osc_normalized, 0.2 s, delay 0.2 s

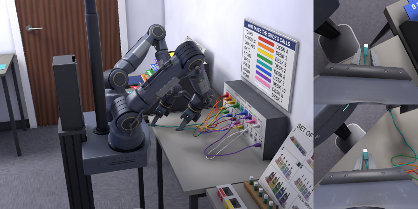R 343 -14 108, -38 32 -87, 65 76 0, 14. L 259 234 28, -43 26 -86, 51 86 0, 26. Base. Camera -91 -1559 938, 18 90 -40, 98 -21 -3

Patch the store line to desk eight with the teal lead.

[0.000, 0.000, 0.000, 0.000, 0.000, 0.000, 1.00, -0.001, 0.003, -0.009, 0.000, 0.000, 0.000, 1.00, 0.000, 0.000, 0.000]
